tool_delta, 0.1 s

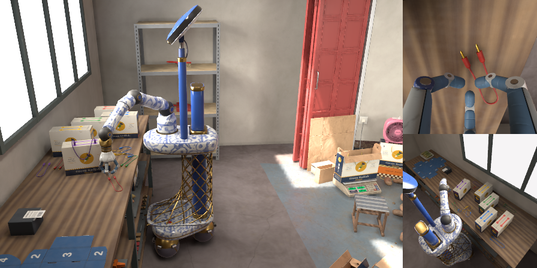R -555 989 1897, 1 100 -7, 90 -4 -43, 20, tips 0 -18 133, 15 9 133, -16 9 133. Base. Camera 1039, 0 36 93, 100 1 0

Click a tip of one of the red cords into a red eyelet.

R500501511500500500501t500499501i500500500m500500500 B500500500
